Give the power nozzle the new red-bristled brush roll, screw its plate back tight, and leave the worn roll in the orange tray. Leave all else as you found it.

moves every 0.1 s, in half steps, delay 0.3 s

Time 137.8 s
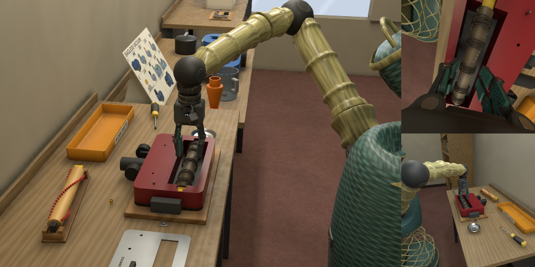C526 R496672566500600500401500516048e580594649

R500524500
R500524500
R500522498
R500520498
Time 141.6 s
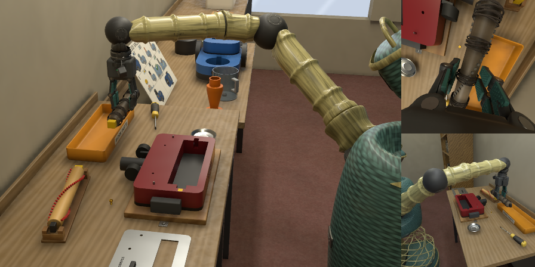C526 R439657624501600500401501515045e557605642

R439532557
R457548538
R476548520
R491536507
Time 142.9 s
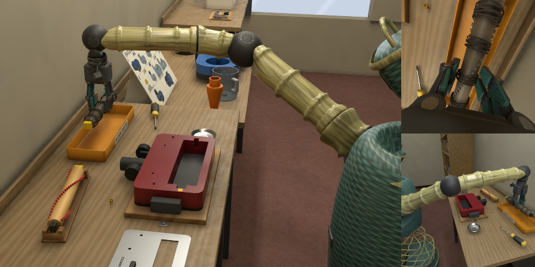C526 R421671642500600501401500515045e541618637

R500544498
R500534498498502500500
R500524498
R502516498
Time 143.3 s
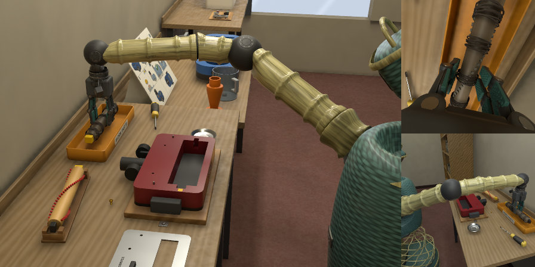C526 R421684642500600501401500515045e541622639

R502512498
hold
hold
R500498500500500500500
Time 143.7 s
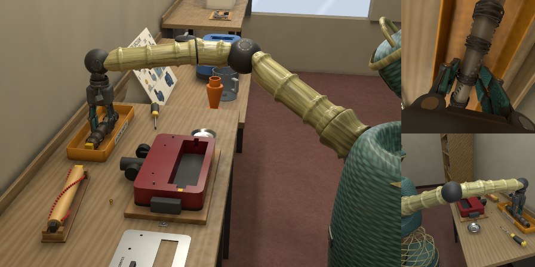C526 R421689642500600500401500516045e541624640

hold
hold
hold
hold
hold
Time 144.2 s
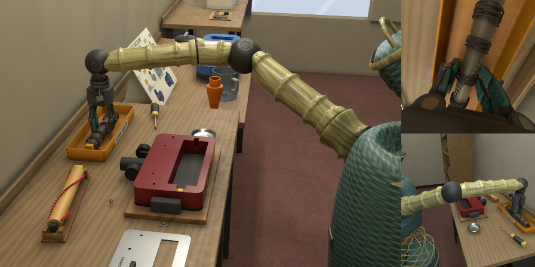C526 R421689642500600500401500516045e541624640

hold
hold
hold
R500498498500500500512
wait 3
R500496500
R500492498
R502478498
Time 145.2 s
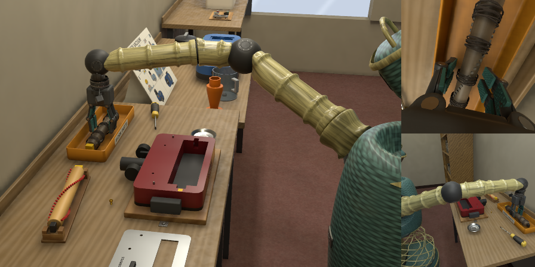C526 R421689642500600500401500516058e541624640

R502458498
R500440498
R500434498
R499430494502506504500
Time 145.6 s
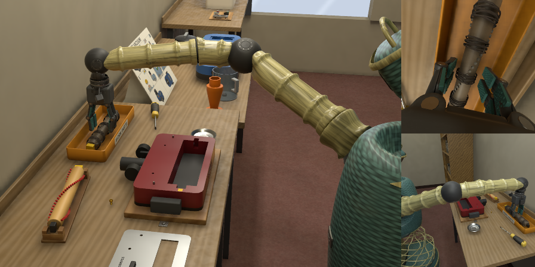C526 R421686642500600500401500516058e541622640

R499420488503520510500
R499416470506534525500
R495422447508546543500
R494438431507550555500
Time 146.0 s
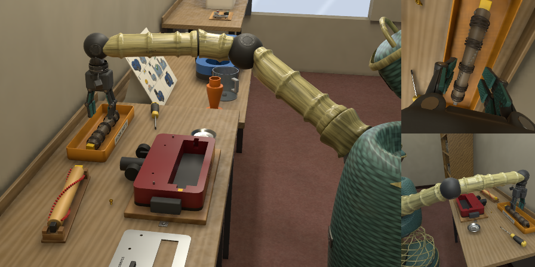C526 R421671642497600501402497520058e543616638

R494460425499550558500
R492480427493546556506e566444508
R494492433486540551500e551448494
R496496435482536549500
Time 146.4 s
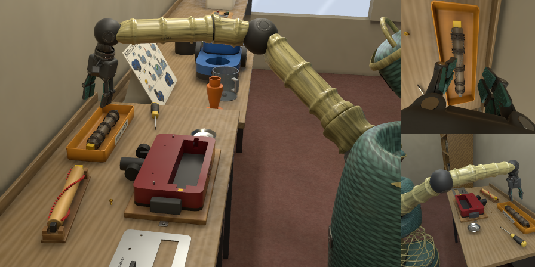C526 R419656630467594512420466550058e558603642

R495498437476536542500
R495500439471534538500
R495500437467534535500
R496498429457538528500
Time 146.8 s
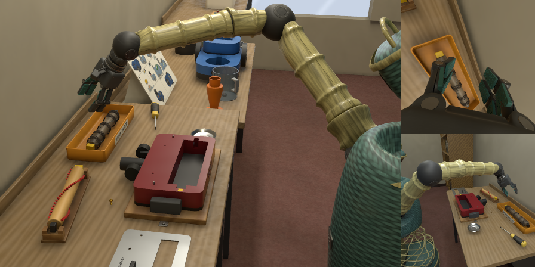C526 R418654616439577518456448574064e567593639

R495498419446540521500
R493502415438544517500
R496502413435546512500e473502484
R496500409433546508500
